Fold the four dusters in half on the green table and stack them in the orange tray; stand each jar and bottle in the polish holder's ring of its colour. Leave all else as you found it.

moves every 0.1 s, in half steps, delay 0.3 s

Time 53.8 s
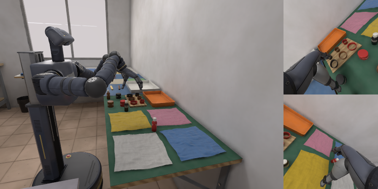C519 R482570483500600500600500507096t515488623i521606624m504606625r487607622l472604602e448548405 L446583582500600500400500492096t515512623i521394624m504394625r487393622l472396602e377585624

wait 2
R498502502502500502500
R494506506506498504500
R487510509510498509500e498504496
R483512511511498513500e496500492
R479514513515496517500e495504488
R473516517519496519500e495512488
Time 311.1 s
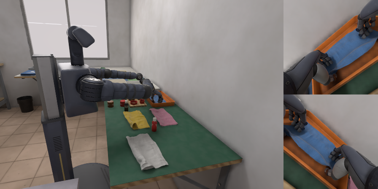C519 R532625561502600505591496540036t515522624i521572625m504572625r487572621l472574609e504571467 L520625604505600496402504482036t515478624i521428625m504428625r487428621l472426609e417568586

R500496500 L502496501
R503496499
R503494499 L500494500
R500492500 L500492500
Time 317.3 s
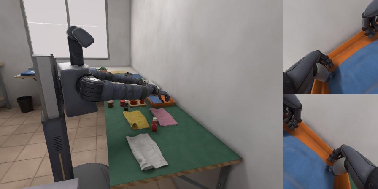C519 R553624568538592514581460543015t516532625i521561625m504562625r487562621l472564609e498574472 L536624613540592507412540476015t515469624i521439626m504439626r487438621l472436609e420576583

R501474498t500502500 L500474500t500496499
R498474499t500506499 L498474499t500496499
R497474498 L497474498
R494474499t500504499 L493474496
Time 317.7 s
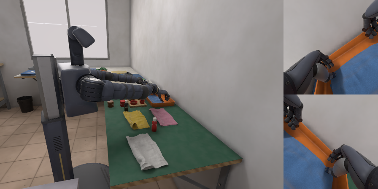C519 R552620568537592514581460543021t515526626i521561625m504562625r487562621l472564609e500573471 L536621613540592508412540476018t515471626i521439626m504439626r487438621l472436609e420573584

R492476498 L490474497
R490478497 L490478497
R490482497 L492482498
R492486498 L494486499
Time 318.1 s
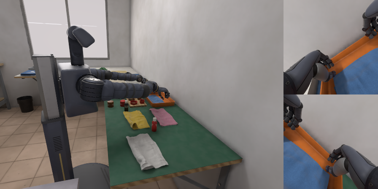C519 R551615568537592514581460543015t515531625i521561625m504562625r487562621l472564609e502570470 L535615613540591508412540476015t515468625i521439626m504439626r487438621l472436609e417571586

R497492498 L496492500
L498496499
hold
hold
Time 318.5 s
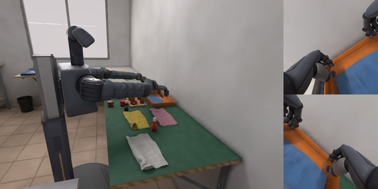C519 R550611567537592514581460543015t515532624i521561625m504562625r487562621l472564609e503569469 L533611613540591508412540476015t515468625i521439626m504439626r487438621l472436609e415569587

R492502498 L493504496
R483506497e504498498 L487508495
R480510495e505500496 L482510494e482498508
R478510494e504504493 L481512493
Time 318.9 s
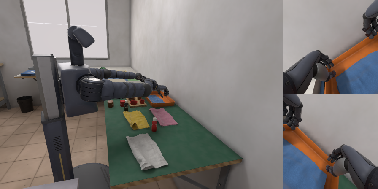C519 R549611567537592514581460543015t515532624i521561625m504562625r487562621l472564609e503569468 L533611612540591508412540476015t515468625i521439626m504439626r487438621l472436609e414569587

R478514494 L481514493
R478518494 L481518493
R481520493 L484518495
R484520495 L487522495
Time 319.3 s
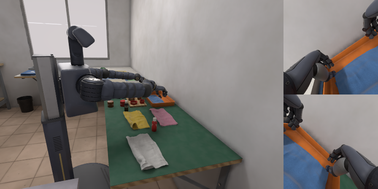C519 R544614566537592514581460543015t515532624i521561625m504562625r487562621l472564609e504570467 L529614611540591508412540476015t515468625i521439626m504439626r487438621l472436609e410570589

R490520497 L490522497
R494522499 L495522497
R496524500 L497522498
R496522500 L498520499
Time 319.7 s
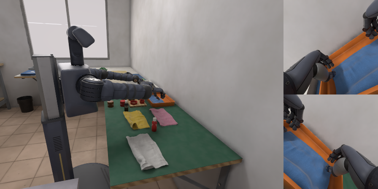C519 R541618565537592514581460543015t515532624i521561625m504562625r487562621l472564609e504572466 L526618610540591508412540476015t515468625i521439626m504439626r487438621l472436609e407572590

R498518499 L498518499
R500516500 L498516499
R500510500
L500502500
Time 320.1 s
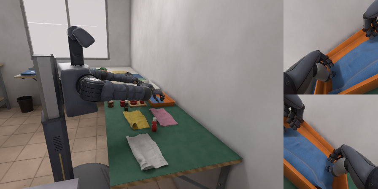C519 R540623565537592514581460543015t515532624i521561625m504562625r487562621l472564609e503575467 L525623610540592507412540476015t515468625i521439626m504439626r487438621l472436609e407575589

hold
hold
R504502500 L504502500
R506502501 L508502502
R508502502 L512502503
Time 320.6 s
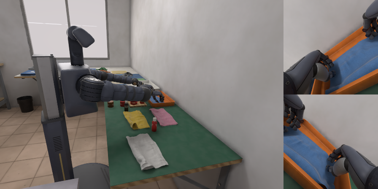C519 R540624565537592514581460543014t515533624i521561625m504562625r487562621l472564609e502576467 L525624610540591508412540476014t515467624i521439626m504439626r487438621l472436609e407575589

R511502502 L514502504
R512502503t501498501 L514502504t501501500
R512502503 L514502504
R511502504 L516502505
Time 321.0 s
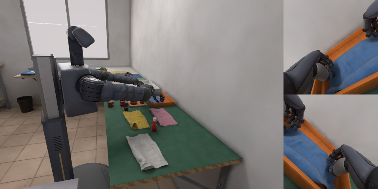C519 R541624565537592514581460543014t515533624i521561625m504562625r487562621l472564609e502576467 L527624610540592508412540476014t515467624i521439626m504439626r487438621l472436609e410575588

R512502503 L516502505e520494493
R512504503t500498500 L516502505t500501500e520494493
R513504505 L516500505e518498492
R511504504 L516502505e517500491
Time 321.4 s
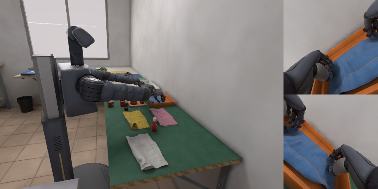C519 R544624565537592514581460543014t515533625i521561625m504562625r487562621l472564609e502576468 L530624611540592507412540476014t515467624i521439626m504439626r487438621l472436609e413574587

R511502504t500497500 L516502505e519500491
R512502503 L514502504
R511504502 L514502504t499501501
R508504502t500498501 L511502504
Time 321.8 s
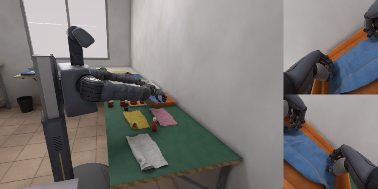C519 R546624566537592514581460543014t515533624i521561625m504562625r487562621l472564609e501575469 L533624612540591507412540476014t516467624i521439626m504439626r487438621l472436609e417574585

R506504501 L508502502
L505502503t500502500
R502504501t499498501
R502504501
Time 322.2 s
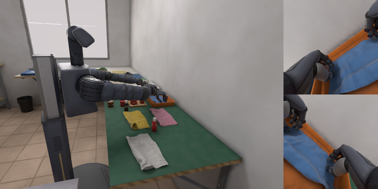C519 R548624567537592514581460543015t515532624i521561625m504562625r487562621l472564609e500575470 L536624613540592508412540476014t515467625i521439626m504439626r487438621l472436609e420574583

hold
hold
R502498501 L500496500
R502492501 L502490501
R502486501 L503486502t500500501
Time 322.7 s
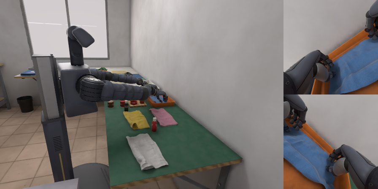C519 R548624567537592514581460543014t515532625i521561625m504562625r487562621l472564609e500575470 L536624613540592508412540476014t515468624i521439626m504439626r487438621l472436609e421574583

R502484501t500503499r500498500l500497500 L503484499t500499500i500501500m500501500r500502500l500502500
R506488501i500499500m500499500r500499500l500499500 L505486499t500498500l500501500
R511492502t500506499i500496500m500496500r500497500l500497500 L510492503t500495500i500504500m500504500r500503500l500504500
R517496503t501507498i500497499m500499499r500496500l500496500 L516496505t501490497i500505498m500502499r500503500
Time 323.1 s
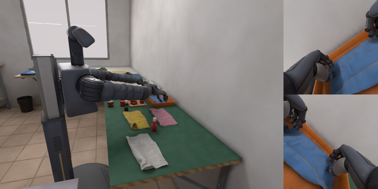C519 R549622567537592514581460543016t515530625i521561625m504562625r487561621l472564609e500574470 L536622613540592507412540476015t515469625i521439626m504439626r487438621l472436609e421573583

R521498503t502517494i500492497m500497498 L520498505t500496500i500504500m500503500
R523498504t500501500i500499500m499500500 L524496507t501493498i500504499m500502499r500503500l501503500
R524498507t501509497i500494499m500496500r500497500l500497500 L524498507t501486495i500508497m500505498r500507500l501506500
R524502507t499493503i500501501m500500501 L524502507501500498500t500498501i500505500m500505500r500504500l500505500
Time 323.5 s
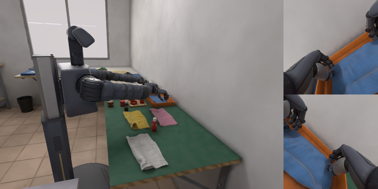C519 R552621568537592514581460543003t516540623i521557624m504559624r487557621l472559609e500573471 L540621614540592507412540476003t515461623i521444625m504442625r487442621l472440609e425573581

R522506506t500498502i500497501m500496501r500496500l500495500 L522506506t499501502i500502501r500505500l500505500
R519508504m500497501r500496500 L518510506t500501502i500503501m500502501
R514508504t500502501i500496500m500496500l501497500 L512510503t501496499i500504499
R508510502t500504501i500496500m500495500 L509512501t502481492i499512495m500505498r500501500
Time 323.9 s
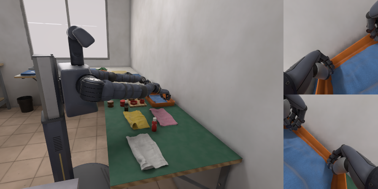C519 R557621569537592514581461543000t515542623i521555625m504557625r487555621l472557609e496573475 L544621615540591507412541476000t515458623i521447625m504447625r487447621l472445609e433575574

R503512499t501509497i500494498m500497499 L504512500t505466482i498520490m500509495
R500514500t503525489i499485494m500493497 L502512501t504473487i498516493m500507497
R500514500t503528486i498483492m501492496 L499512502t503484493i499512495m500504498
Rt503521491i498487495m501494498 L501508498t502495498i499506498m501501500
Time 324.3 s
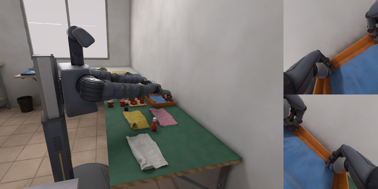C519 R560623570537592514581460543000t515542625i521552626m504552625r487551621l473553609e493574478 L547624616540591507412541476000t514455623i521449626m504449624r487449621l472447609e440575567

Rt503519491i496486494r500496500l500496500 Lt501503501i497501500m501500501
Rt506532480i495479489m500490494 L500498500t501503500i498501500
Rt507536475i495475486m500488493 Li499502499
Lm500500499
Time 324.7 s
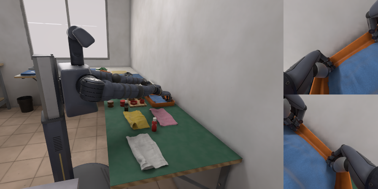C519 R560625570537592514581460543000t515548622i524551626m505551625r487551621l473553609e491575479 L547626616540591508412541476000t514453623i523449626m504449625r487449621l472447609e442575565

Rt508534477i497476487m502489494 Lt501499499
Rt507533477
Lt501498499i501499500
R497500498 L498500499
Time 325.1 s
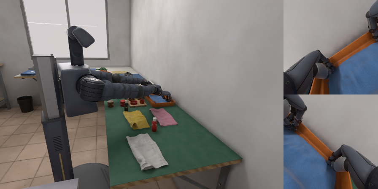C519 R560625570537592514581460543000t515550621i522550625m507552625r487547621l473549609e491575479 L547625616540591508412541476000t513457623i522451625m504449625r487449621l472447609e442575565

R492500498 L497500498t501498499m500501500
R492500498 L494500499
R492500498
R494502499 L496500500t501498500
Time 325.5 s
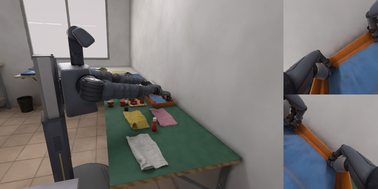C519 R559625570537592514581460543000t515550621i522551626m508552625r487547621l473549609e493575478 L547625616540591508412541476000t513458623i522451625m504448625r487449621l472447609e440576567

R497502498 L498502496i500498501
R497504498
R497502498 L496502500t503483493i499507497m500505498r500504500l500504500
R497500498e505496499 L494502499t505468482i498517491m501509495
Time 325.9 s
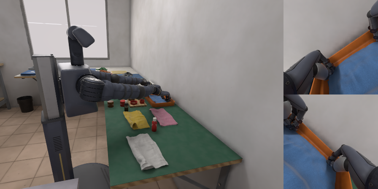C519 R558626569537592514581460543000t515550621i522551626m508552625r487547621l473549609e494575476 L546625615540591508412541476000t513458623i522452625m504449625r487449621l472447609e437577569

R494500499e506494497 L492500498t507461475i497522487m501512493
R489500498 L492500498
R489500496 L489500498t509466478
R490500497 L489500496t509467478i499519489
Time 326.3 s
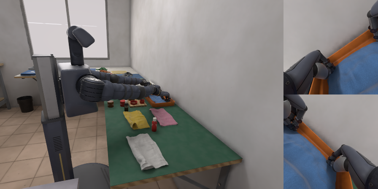C519 R557626569537592514581460543000t515550621i522551626m508552625r487547621l473549609e495575475 L545626615540591508412541476000t512453621i520452625m504448625r487452622l472451609e434578572

R490500497 L490498497t508470480i500517491m500513493r500496500l500496500
R490500497 L490500497t506477486i500513494m499511495
R494502499 Lt504484491i501508497m499508497r500497500
L496500500t504492496i503505499m500505498
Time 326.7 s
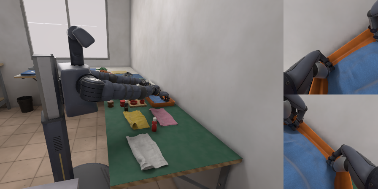C519 R555626568538592514581460543000t515550621i522551626m508552625r487547621l473549609e497575473 L543626614540591508412541476000t512450620i520454624m505446626r487453621l472451609e430578575

R498500499 Lt505490495i503506498m502506498r500504500l500504500
Lt506476485i497513493m502511494l500504500
Lt507468478i496518490m502514493
Li497518490
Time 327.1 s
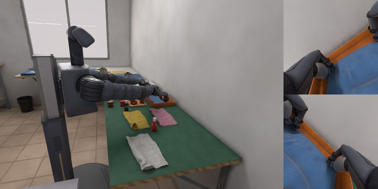C519 R554626568537592514581460543000t515550621i522551626m508552625r487547621l473549609e497575473 L541626614540591508412541476000t513450620i524454624m503446626r487450621l472448609e428578577

Lt509468479i500517490m502515492
Li500517490
Lt510468480i499517490
hold
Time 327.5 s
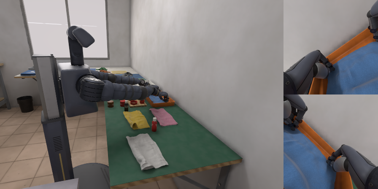C519 R554626568537592514581460543000t515550621i522551626m508552625r487547621l473549609e497575473 L541626614540591508412541476000t511449620i520456623m503445627r487453621l472451609e428578577

Lt509471481
hold
hold
Li498518490
hold
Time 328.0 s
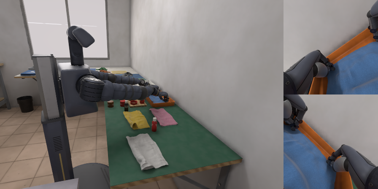C519 R554626568537592514581460543000t515550621i522551626m508552625r487547621l473549609e497575473 L542626614540591508412541476000t512443618i521455624m501448625r487453621l472451609e428578577

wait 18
L500502500
L498502499
L497502498
L494500499e494490510
L490500497e485488514
L486500496
